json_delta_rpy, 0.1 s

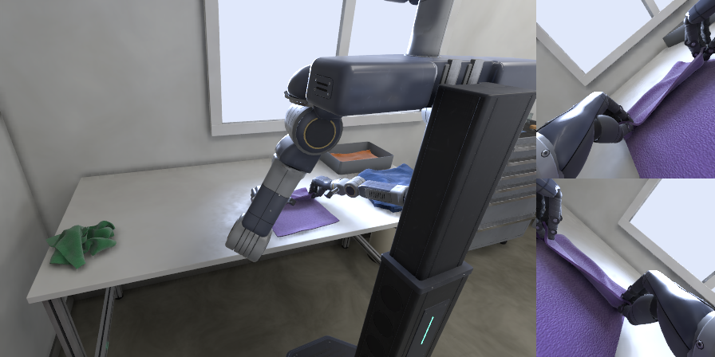R 522 -116 833, 47 12 -88, 85 22 48, 0, tips 16 41 124, 22 50 126, 5 47 125, -12 47 122, -28 49 110. L 528 112 834, 45 -17 -88, -82 30 -48, 0, tips 17 -46 124, 22 -55 127, 3 -48 126, -12 -47 121, -28 -49 109. Base. Camera -428 544 1491, 81 -37 -46, -40 -91 4

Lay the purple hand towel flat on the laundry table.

{"right": {"thumb": {"thumb_x": -2.8, "thumb_y": -24.0, "thumb_z": 10.0}, "index": {"index_x": 2.0, "index_y": 19.6, "index_z": 6.1}, "middle": {"middle_x": -0.9, "middle_y": 13.7, "middle_z": 3.1}, "ring": {"ring_x": -0.5, "ring_y": 8.8, "ring_z": 0.5}, "little": {"little_x": -0.5, "little_y": 10.7, "little_z": 0.5}}, "left": {"thumb": {"thumb_x": -2.6, "thumb_y": 25.5, "thumb_z": 10.5}, "index": {"index_x": 1.0, "index_y": -19.5, "index_z": 6.0}, "middle": {"middle_x": -0.7, "middle_y": -15.9, "middle_z": 3.5}, "ring": {"ring_x": -0.5, "ring_y": -10.8, "ring_z": 0.6}, "little": {"little_x": -0.5, "little_y": -9.7, "little_z": 0.5}}}
